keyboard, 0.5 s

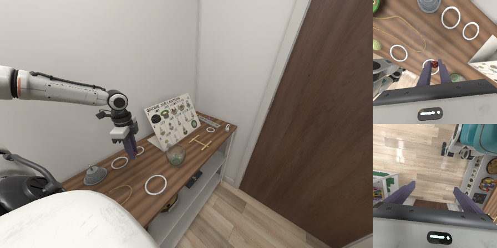R 378 214 -113, 0 100 0, -77 0 64, 128. L -239 414 404, 0 100 0, 0 0 100, 22. Base. Head 40 32. Camera 590, 0 53 85, 100 0 0

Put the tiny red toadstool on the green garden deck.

L> x22 B -157 0 -0.1
